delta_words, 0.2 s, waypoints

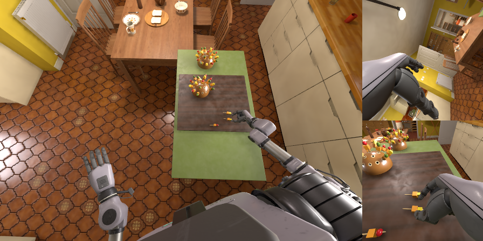R 362 788 280, -57 82 8, 37 17 91, 15, tips 15 25 125, 22 67 126, 5 44 74, -11 40 66, -27 38 59. L -355 580 -4, -63 61 49, -1 62 -78, 96, tips 15 12 123, 26 -105 124, 5 -106 125, -16 -106 122, -40 -102 103. Base. Camera 840, 0 95 31, 100 0 0

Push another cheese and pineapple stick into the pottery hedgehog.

R left 4 down 11 near 1 cw 3 open 1t500500500i500500500m500500500r500500499l500500500 Lm500500500 B500500500
